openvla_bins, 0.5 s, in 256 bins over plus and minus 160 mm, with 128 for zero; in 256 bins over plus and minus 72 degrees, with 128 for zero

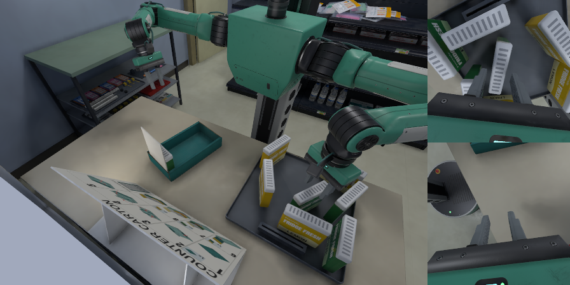R -240 -248 888, 23 84 48, -73 48 -49, 34. L 277 119 561, 0 70 71, -44 -64 63, 44. Base. Camera 617, -1 -70 -71

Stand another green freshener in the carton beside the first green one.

128 128 128 128 128 128 79 128 139 140 128 128 128 103 128 128 128
